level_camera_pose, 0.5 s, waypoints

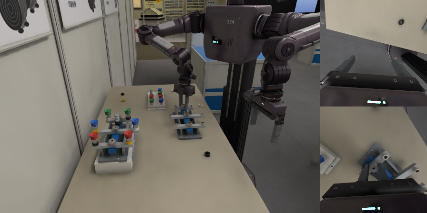R 124 535 1124, -1 100 0, 80 1 -60, 26. L 357 420 662, 0 100 0, -20 0 98, 110. Base. Camera 609, -1 44 90, 100 2 0
R531634531499600500580501440026 L589605416500600500480500598110 B500500500

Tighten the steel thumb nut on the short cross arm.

R531634531500600500575500434041
